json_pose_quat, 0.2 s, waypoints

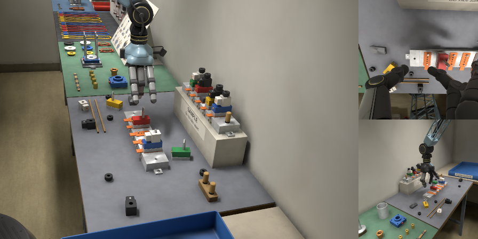R 661 -214 138, -1 -1 -100, -41 -91 1, 47, tips 0 -36 176, 30 125 157, 0 34 178, -30 123 159. Camera -73 -1199 681, 62 63 -47, 74 -66 9
{"arm": {"position": [0.661, -0.214, 0.138], "rotation": [0.003, 0.977, -0.211, -0.002], "gripper": 0.047, "thumb": [0.000, -0.036, 0.176], "index": [0.030, 0.125, 0.157], "middle": [0.000, 0.034, 0.178], "ring": [-0.030, 0.123, 0.159]}}

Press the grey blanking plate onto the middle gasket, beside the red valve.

{"arm": {"position": [0.693, -0.161, 0.126], "rotation": [0.004, 0.975, -0.224, -0.001], "thumb": [0.000, -0.037, 0.176], "ring": [-0.030, 0.126, 0.156]}}
